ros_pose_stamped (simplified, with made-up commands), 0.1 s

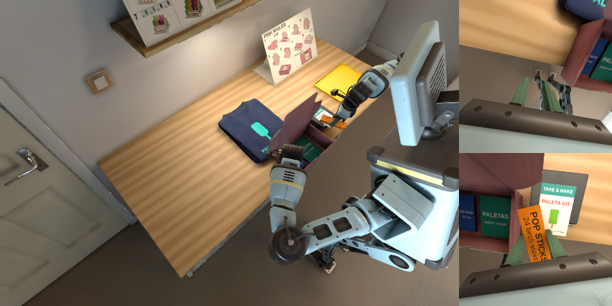R 427 -112 128, 19 7 -98, 34 -94 0, 41. L 375 304 133, -1 -8 -100, 0 -100 8, 28. Base. Camera 168 800 1090, 40 -36 -84, -67 -74 0
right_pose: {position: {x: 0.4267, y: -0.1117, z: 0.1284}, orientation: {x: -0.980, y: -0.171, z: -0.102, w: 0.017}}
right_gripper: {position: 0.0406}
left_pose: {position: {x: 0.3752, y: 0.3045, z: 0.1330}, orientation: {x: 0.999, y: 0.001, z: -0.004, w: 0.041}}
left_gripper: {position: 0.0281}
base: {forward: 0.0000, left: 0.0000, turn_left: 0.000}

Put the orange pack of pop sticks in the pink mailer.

right_pose: {position: {x: 0.4333, y: -0.0445, z: 0.1262}, orientation: {x: -0.992, y: -0.071, z: -0.105, w: 0.008}}
right_gripper: {position: 0.0325}
left_pose: {position: {x: 0.3750, y: 0.3045, z: 0.1328}, orientation: {x: 0.999, y: 0.001, z: -0.004, w: 0.042}}
base: {forward: 0.0000, left: 0.0002, turn_left: 0.000}
